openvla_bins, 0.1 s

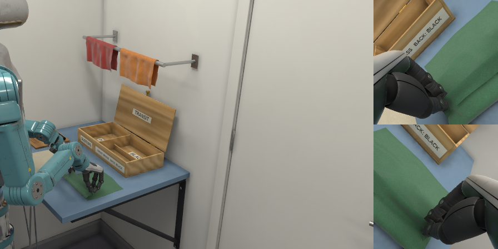R -376 255 1588, -9 93 36, 70 -20 68, 0, tips 15 39 125, 22 49 125, 4 49 126. L -496 194 1715, -9 93 36, -77 17 -62, 0, tips 15 -41 125, 22 -51 126, 6 -51 125. Base. Camera 1675, 9 -93 -36

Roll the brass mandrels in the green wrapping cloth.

130 129 130 128 128 128 0 128 128 128 128 128 128 128 128 128 130 129 129 128 128 128 1 128 128 128 128 128 128 128 128 128 128 128 128
